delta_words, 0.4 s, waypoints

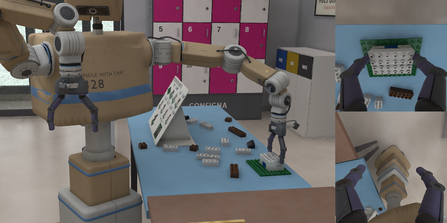R -265 333 1130, 0 100 0, -100 0 10, 110, tips 0 -63 146, 0 63 146. L 446 577 1576, 0 100 0, 18 0 -98, 88, tips 0 53 146, 0 -51 147. Base. Camera 629, 0 24 97, 100 -1 0

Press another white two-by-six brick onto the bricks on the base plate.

R left 1 close 1t500500500i500500500 L left 1 down 13 close 15t500460493i500556484 B500500500
